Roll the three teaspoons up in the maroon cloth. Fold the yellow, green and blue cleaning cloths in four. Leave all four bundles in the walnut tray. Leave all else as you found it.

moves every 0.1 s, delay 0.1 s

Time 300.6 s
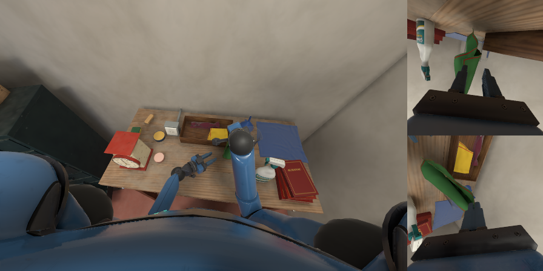C557 R531630342515569571457440567002e541651253 L508686334582520553445500584035e436651230

hold
hold
R500500500501501504500
R500500500501502507500
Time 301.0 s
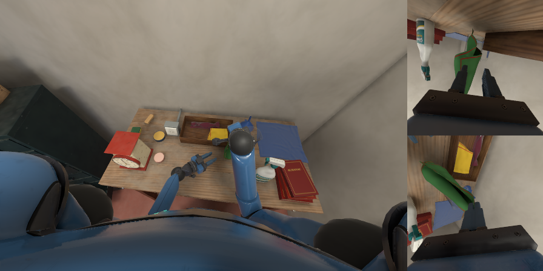C557 R531630342515569571457440567002e541651253 L508686334582520553445500584035e436651230

R501500500501502508500
R501500499501502507500
R500500499501501507500
R500500500501501508500
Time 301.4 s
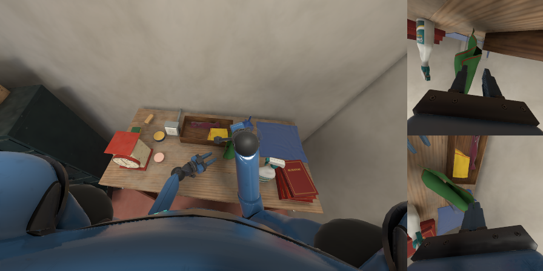C557 R531630342509569572466434567002e543651252 L508686334582520553445500584035e436651230

R500499500500502508500
R500499499500502507500
R501500500501502507500
R501500500501502508500
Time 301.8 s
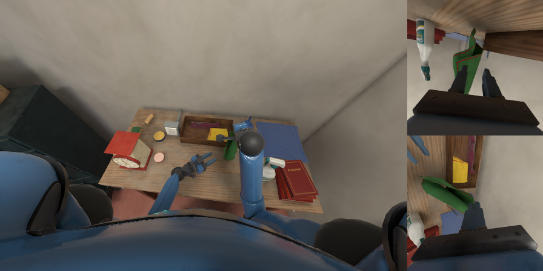C557 R532630342502569572477430568002e544651251 L508686334582520553445500584035e436651230

R501499499501502508500
R500499499501501507500
R500500500501501505500
R500500500501501503500
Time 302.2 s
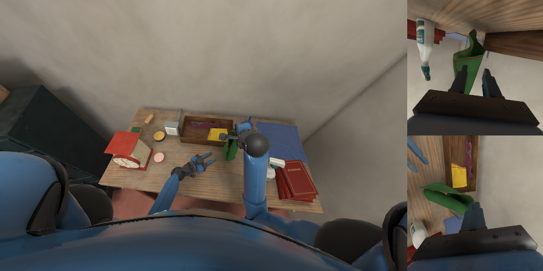C557 R532630342496568573486427567002e545652249 L508686334582520553445500584035e436651231

hold
hold
hold
hold
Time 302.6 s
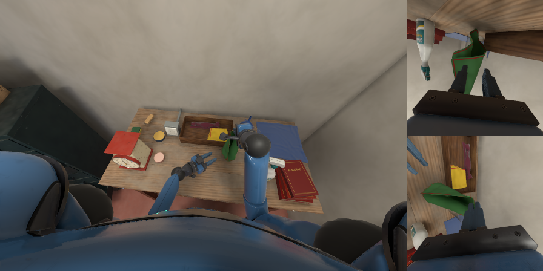C557 R532630342496568574487427567002e545652249 L508686334582520553445500584035e436651230

hold
hold
hold
hold
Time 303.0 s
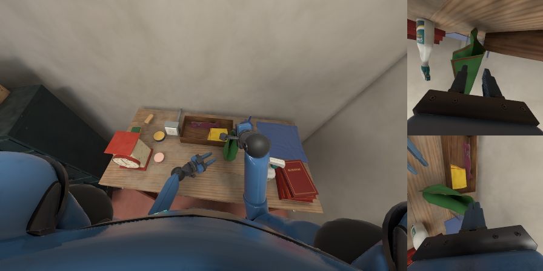C557 R532630341496568574487427567002e545652249 L508686334582520553445500584035e436651230

hold
hold
hold
hold
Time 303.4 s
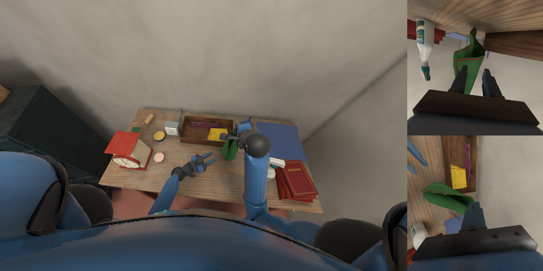C557 R532630342496568574487427567002e545652249 L508686334582520553445500584035e436651230

hold
hold
hold
hold
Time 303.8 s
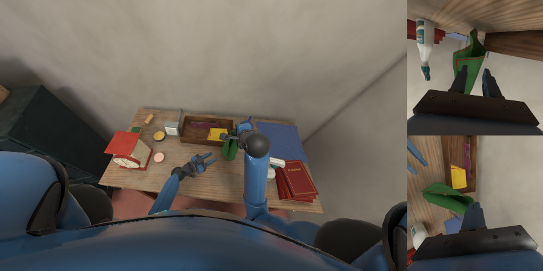C557 R532630342496568574487427567002e545652249 L508686334582520553445500584035e436651230

hold
hold
hold
hold
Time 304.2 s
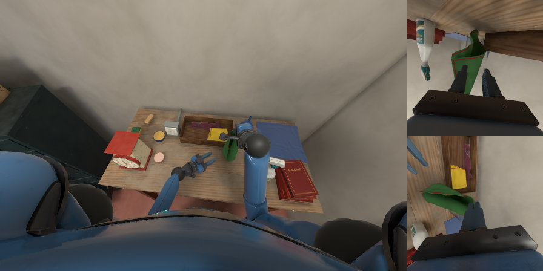C557 R532630342496568574487427567002e545652249 L508686334582520553445500584035e436651230

hold
hold
hold
hold
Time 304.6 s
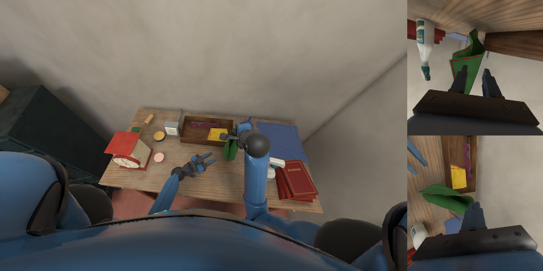C557 R532630341496568574487427567002e545652249 L508686334582520553445500584035e436651230

hold
hold
hold
hold
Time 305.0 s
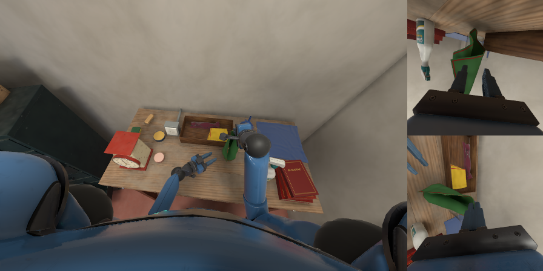C557 R532630341496568574487427567002e545652249 L508686334582520553445500584035e436651230

hold
hold
hold
hold
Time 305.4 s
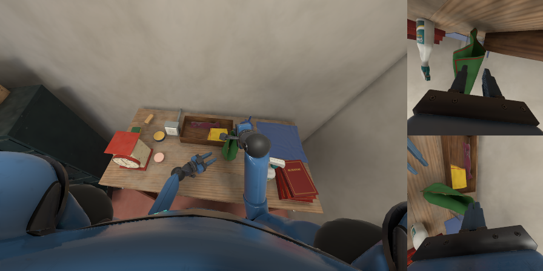C557 R532630341496568574487427567002e545652249 L508686334582520553445500584035e436651230

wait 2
R500500500500501500500
R500500500500502500500
R500499500500504500500
R500499501500506500500
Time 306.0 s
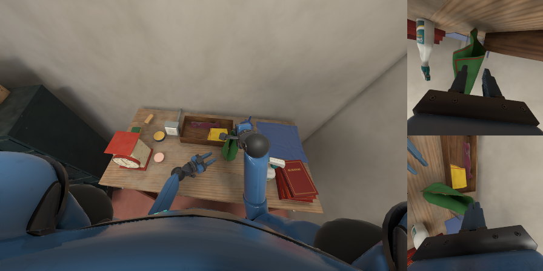C557 R532630342498568574489427567002e545652249 L508686334582520553445500584035e436651230

R500499501501507500500
R499500500501507500500
R500500500500507500500
R500499501500506500500
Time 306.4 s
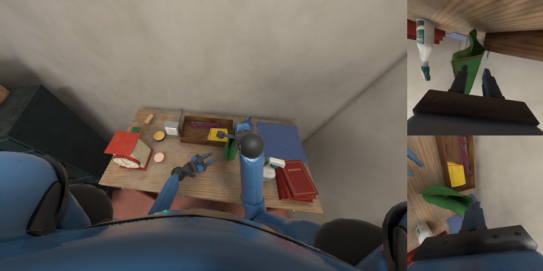C557 R532630342505567574496426567002e544651250 L508686334582520553445500584035e436651230

R500499501501506500500
R499499500501507500500
R500500500500507500500
R500500501500506500500
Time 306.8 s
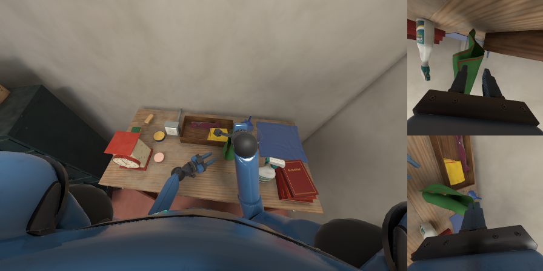C557 R532629342512567574502426567002e543651250 L508686334582520553445500584035e436651230

R500500501500507500500
R499499500500507500500
R499499500501506500500
R500499500501506500500
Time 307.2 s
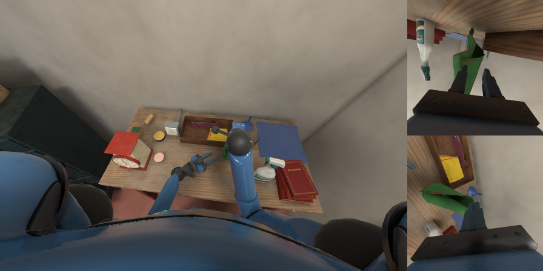C557 R531629342520566572509426566002e541651252 L508686334582520553445500584035e436651230

R500499500500507500500
R500500500500507500500
R500500500500507500500
R500499500501507500500
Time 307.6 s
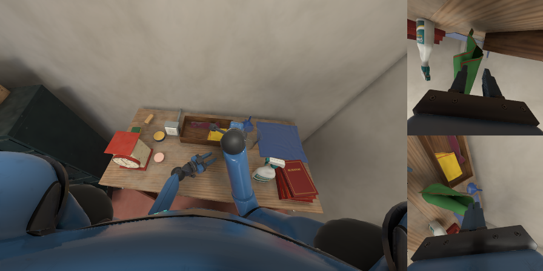C557 R531629342527566570515425565002e539650254 L508686334582520553445500584035e436651231

R499499500501506500500
R499500500500506500500
R500500500500507500500
R500499500500507500500
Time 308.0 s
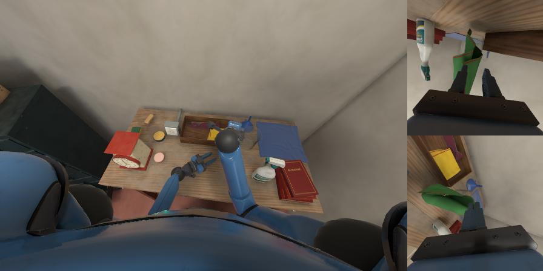C557 R531629343535566567522425562002e537649256 L508686334582520553445500584035e436651231

R499500500500506500500
R499500500501506500500
R500499500501507500500
R500499500500507500500
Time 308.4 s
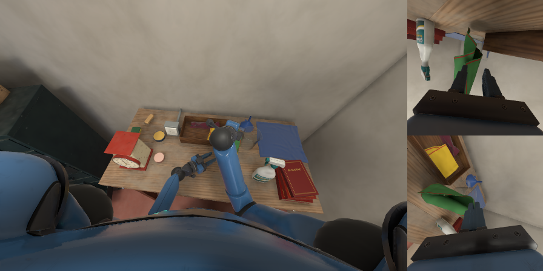C557 R531629343540565564527424559002e535649258 L508686334582520553445500584035e436651230

R500499500500506500500
R499500500500506499500
R499500500501507500500
R500499500501507500500
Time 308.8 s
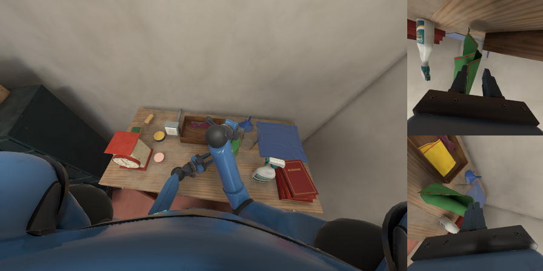C557 R531629343547565560533424556002e533648260 L508686334582520553445500584035e436651230

R500499499500505500500
hold
R500500500500501500500
hold
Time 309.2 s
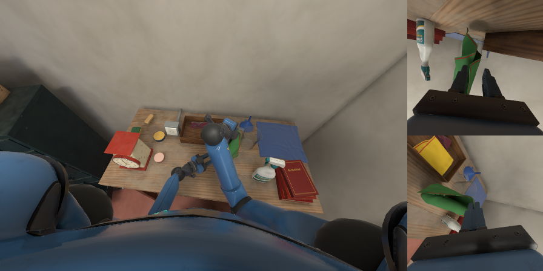C557 R531629343551565557537424553002e531647262 L508686334582520553445500584035e436651230

hold
hold
hold
hold
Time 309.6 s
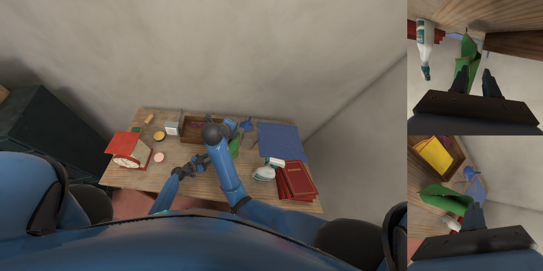C557 R531629343552564556537424553002e531647262 L508686334582520553445500584035e436651230

hold
hold
hold
hold
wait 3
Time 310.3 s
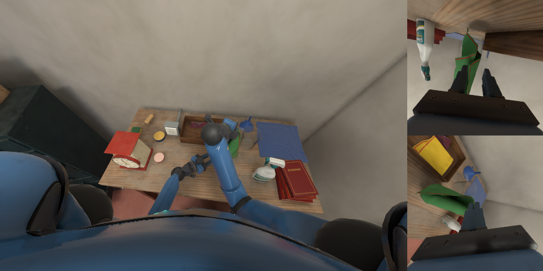C557 R531629343552564556537424553002e531647262 L508686334582520553445500584035e436651230

hold
hold
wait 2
L502499500500499500492
L504499500
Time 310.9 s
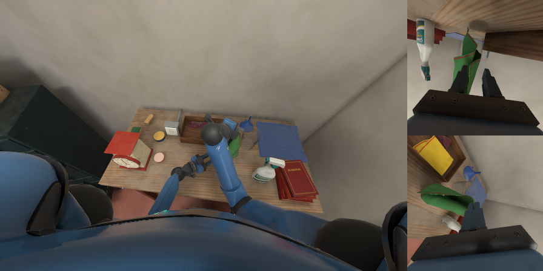C557 R531629343552564556537424553002e531647262 L508686334582520554445500584035e436651230

L506498499500498501500
L509497500500496501500
L510497500500496500500
L510497501500496500500
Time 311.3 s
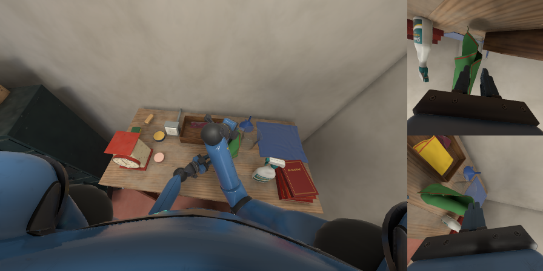C557 R531629343552564556537424553002e531647262 L512685334579521557442500581027e434651231

L510498503500497500500
L509499505500498500500
L509501506500498500500
L509501507500498500500
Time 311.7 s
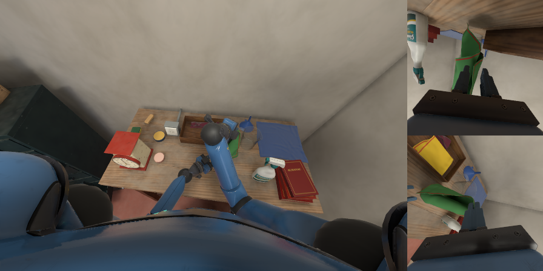C557 R531629343552564556537424553002e531647262 L516685336577521560438500579027e434651233

L509501507500498500500
L508501506500498500500
L506501504
L503501503500499500500
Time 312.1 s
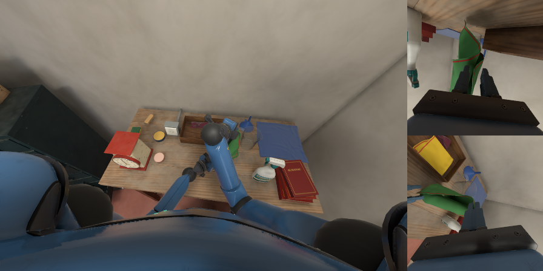C557 R531629343552564556537424553002e531647262 L520685339575521563436500577027e435652237

L501500502
hold
hold
hold
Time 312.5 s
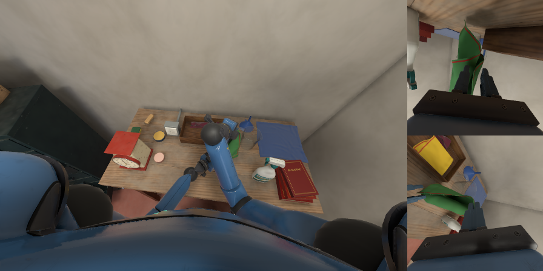C557 R531629343552564556537424553002e531647262 L520686340575521563435500576027e435652238

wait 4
L500500500500500500472
hold
hold
hold
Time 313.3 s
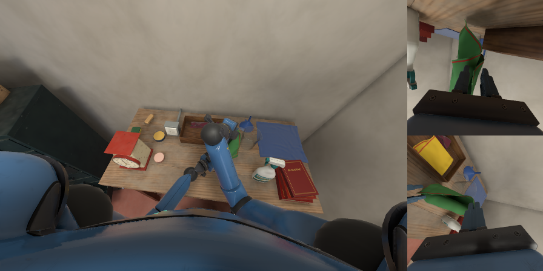C557 R531629343552564556537424553002e531647262 L520686340575521563435500576027e435652238

hold
hold
hold
hold
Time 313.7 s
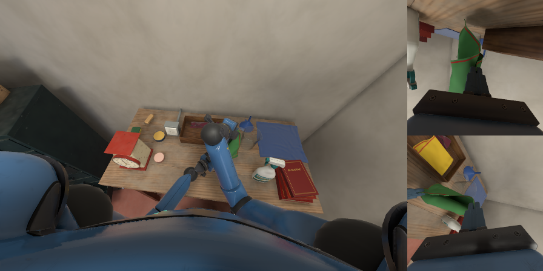C557 R531629343552564556537424553002e531647262 L520686340575521563435500576002e435652238

hold
L500499501
L501499501
L501499501
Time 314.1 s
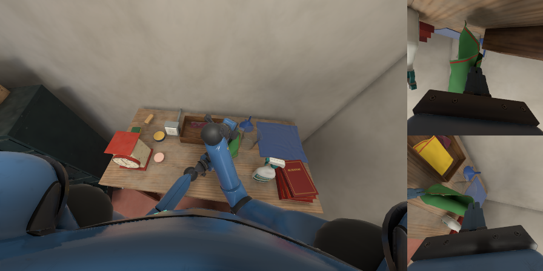C557 R531629343552564556537424553002e531647262 L521685340575521563435500576002e435652238

hold
hold
L500500500
hold
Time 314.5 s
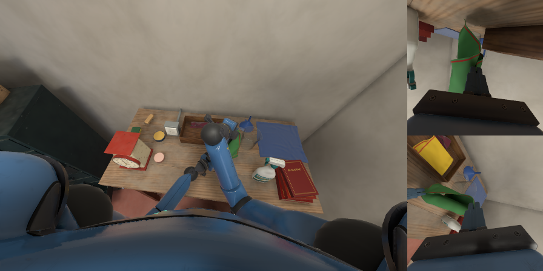C557 R531629343552564556537424553002e531647262 L521685340575521563435500576002e436652238

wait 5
R499500500500499501500 L496499501500500502500
R498500500500497502500 L491498502500501504500
R497501501501495504500 L484496503500502507500
R496501502501493505500 L477495505500502510500
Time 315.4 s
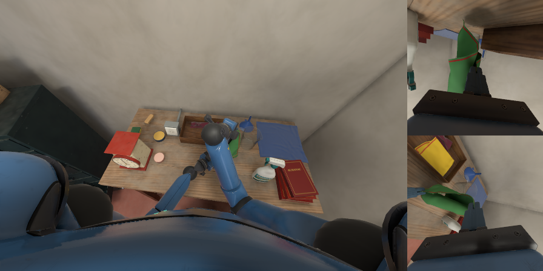C557 R530629343548566558537425554002e532647261 L518685341574524562436497577002e435652236

R496500501501492506500 L474495506500502512500
R496501501501492506500 L473495505501503512500
R495501502501491506500 L474494505501503512500
R495501502501491506500 L474492506500502512500
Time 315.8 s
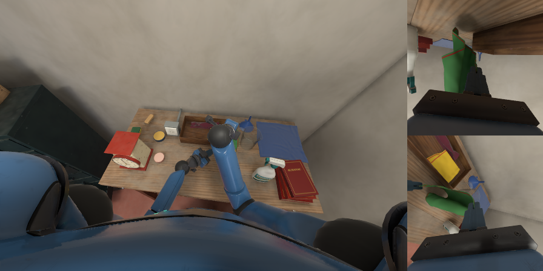C557 R528630344535568564537427558002e535648259 L506682343572537559441486580002e437652234

R495501502501491506500 L475491506500502512500
R495501502502491506500 L475490506501503512500
R496501501502492505500 L476488506501503512500
R495501501501491505500 L476488506500502512500
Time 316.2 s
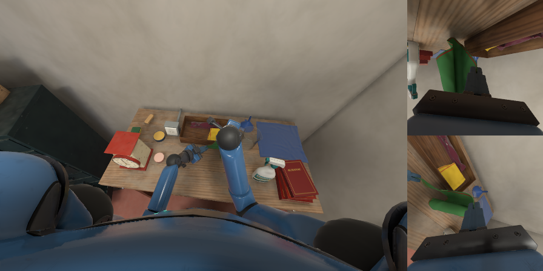C557 R526630344521569569535429561002e538649257 L496679345567548557447476581002e438652234

R495502502501491506500 L476488505500503512500
R495502502501491506500 L476488505500503512500
R495502502500491506500 L477487506501503512500
R495503502500491506500 L479485506501503513500
